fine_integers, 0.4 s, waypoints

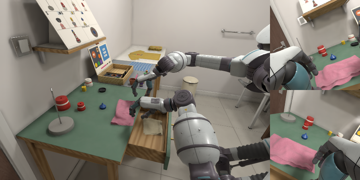R 748 -107 871, 9 16 -98, 100 3 9, 45, tips 21 25 153, 30 91 155, 5 91 154. L 716 99 875, 46 -13 -88, -89 -15 -44, 33, tips 22 -31 153, 30 -85 154, 6 -85 155. Base. Camera 611 691 1359, 19 -85 -49, -97 -24 3
74778,-10664,87130,-21389,-22177,-2762,4523,2080,2549,15313,2967,9108,15454,528,9116,15447,71649,9897,87527,-21387,18951,-6539,3332,2165,-3148,15342,3014,-8527,15442,568,-8513,15465,0,0,0

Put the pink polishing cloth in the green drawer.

77386,-9198,87460,-15881,-26712,-1412,5782,2089,1896,15313,2966,9659,15452,580,9722,15446,64527,2963,87958,-16813,16542,-8363,3211,2161,-3190,15344,3013,-8389,15428,566,-8480,15467,4,-3,-1
